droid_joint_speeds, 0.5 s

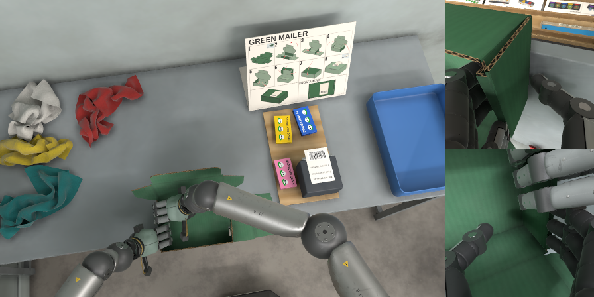R joints 82 -11 -100 53 -56 6 67, 567 226 73, 4 41 -91, 2 91 41, 62, tips 0 -40 145, 23 39 147, 0 39 147, -23 39 146. L joints 80 68 -107 109 -36 -5 30, 523 273 36, 32 -37 -87, 13 93 -35, 24, tips 0 22 145, 23 -20 146, 0 -20 147, -23 -20 147. Torso joints 750. Base. Camera 349 106 1302, 31 -6 -95, -17 -99 0

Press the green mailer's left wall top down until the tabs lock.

[0.02, -0.01, 0.02, 0.01, -0.02, 0.00, 0.01, 0.64, 0.000, 0.000, 0.000, 0.000, 0.000, 0.000, 0.000, 0.000, 0.000, 0.000, 0.000, 0.000, 0.00, 0.00, 0.00, 0.01, 0.00, 0.00, 0.00, 0.81, 0.000, 0.000, 0.000, 0.000, 0.000, 0.000, 0.000, 0.000, 0.000, 0.000, 0.000, 0.000, 0.000, 0.000, 0.000, 0.000]
